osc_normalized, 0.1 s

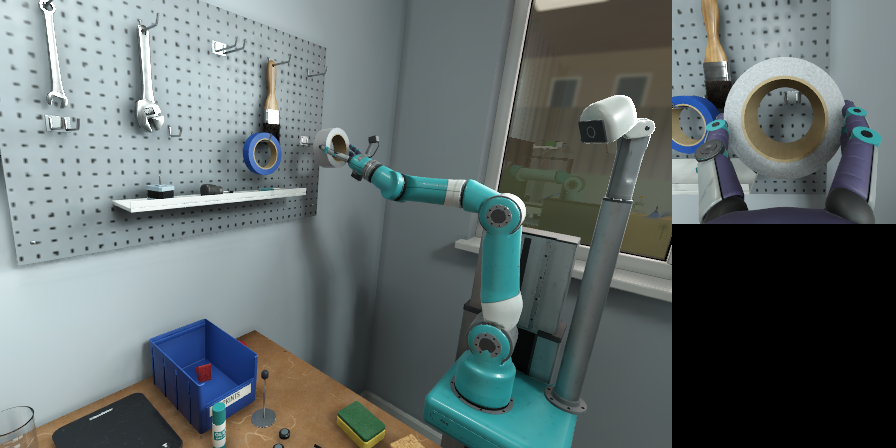R 93 -499 602, 3 -93 38, -100 -3 0, 106, tips 0 -62 122, 10 61 123, -10 61 123. Camera 896 167 623, -76 -61 -23, -64 77 7

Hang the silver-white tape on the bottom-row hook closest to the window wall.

[-0.014, -0.009, 0.016, -0.021, -0.001, -0.010, -0.76, 0.000, 0.000, 0.000, 0.000, 0.000, 0.000, 0.000, 0.000, 0.000]
